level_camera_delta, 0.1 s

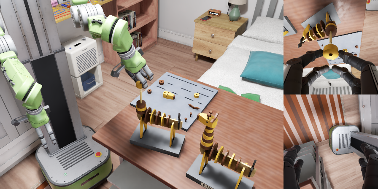R -442 762 732, -14 97 18, -61 -23 76, 126, tips 18 -74 147, 18 74 147, -18 74 147, -18 -74 147. L -9 545 785, 33 91 26, -61 0 79, 28, tips 18 22 146, 18 -23 146, -18 -10 143, -18 10 143. Base. Camera 855, -2 62 79, 100 3 0

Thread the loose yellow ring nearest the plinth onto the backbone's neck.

R500500499500500500500t500500500i500500500m500500500r500500501 L500507500500500500485t500490497i500514496m500501500r500499500 B500500500
